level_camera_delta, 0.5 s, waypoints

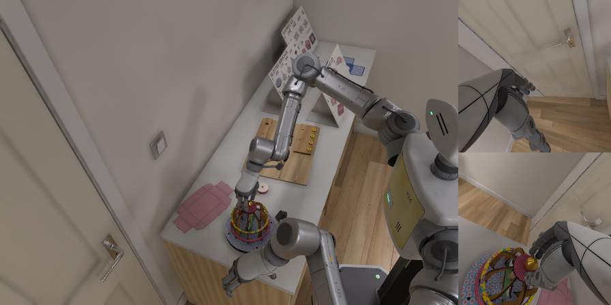R -1 1095 763, 0 100 0, -61 0 -79, 35, tips 14 25 134, 25 76 135, 7 76 136, -11 45 66. L -7 895 377, 0 100 0, 98 0 22, 104, tips 9 10 133, 25 -112 135, 6 -113 135, -11 -113 131. Base. Camera 1310, -5 73 69, 100 7 0

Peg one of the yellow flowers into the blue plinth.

R500495500500500500501t500500500i500501500m500501500r500499505 L500500500 B500500500
